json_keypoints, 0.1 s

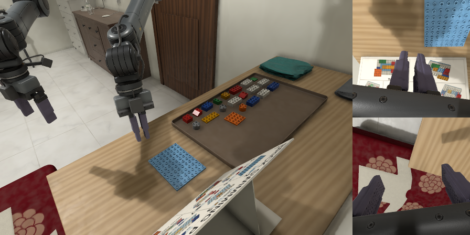R 483 -179 223, -1 0 -100, 50 87 -1, 94. L 577 127 172, 33 8 -94, -32 95 -3, 14. Base. Camera 1018 210 560, -79 3 -61, 10 99 -7
{"right": {"points": [483.7, -179.0, 342.7, 454.6, -228.8, 223.0, 511.6, -130.1, 222.4]}, "left": {"points": [537.9, 117.7, 285.4, 572.1, 143.3, 172.0, 582.8, 111.1, 173.0]}, "base": [0.0, 0.0, 0.000]}

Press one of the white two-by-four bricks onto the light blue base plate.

{"right": {"points": [483.7, -178.9, 342.7, 454.7, -228.8, 223.0, 511.7, -130.1, 222.4]}, "left": {"points": [509.1, 133.8, 288.6, 534.8, 150.7, 171.4, 545.9, 118.8, 174.1]}, "base": [-0.1, 0.3, 0.000]}
